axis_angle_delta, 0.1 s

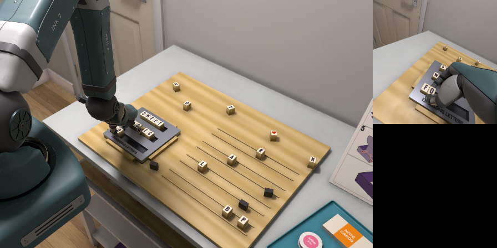R 428 228 848, -10 32 -94, 100 3 -10, 10, tips 15 27 124, 15 61 126, 6 43 71. Base. Camera -41 -484 1627, 54 50 -68, 67 -74 -1

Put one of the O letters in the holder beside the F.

position: 0.0 0.0 0.0; rotation: 0.68 0.62 0.40 0.2; gripper: 0.0; thumb: 0.0 0.4 -0.1; index: 0.0 -0.2 -0.1; middle: 0.0 0.0 0.0
